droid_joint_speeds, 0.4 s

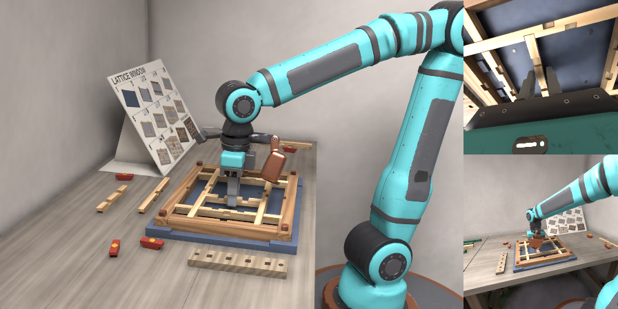R joints -20 -16 128 0 67 -154, 445 140 836, 1 0 -100, -11 -99 -1, 23. Camera 398 1089 1264, 5 -95 -32, -100 -7 4

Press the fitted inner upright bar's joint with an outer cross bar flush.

[-0.01, -0.02, -0.06, 0.00, 0.09, 0.12, 0.79]
